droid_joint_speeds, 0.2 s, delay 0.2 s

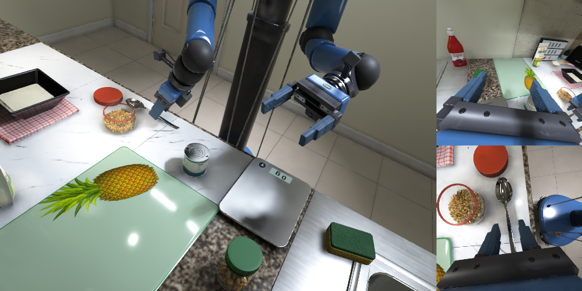R joints -32 31 54 -22 -96 -62, 536 -29 34, 3 -42 -91, -100 -7 0, 40. L joints 29 5 103 57 -62 123, 611 321 236, 88 -36 -30, -38 -93 0, 94. Torso joints 845. Camera 1090 381 549, -70 -26 -66, -50 84 19

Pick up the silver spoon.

[0.00, 0.03, -0.11, 0.00, 0.07, 0.04, 1.00, 0.00, 0.00, 0.00, 0.00, 0.00, 0.00, 0.00, 0.000]
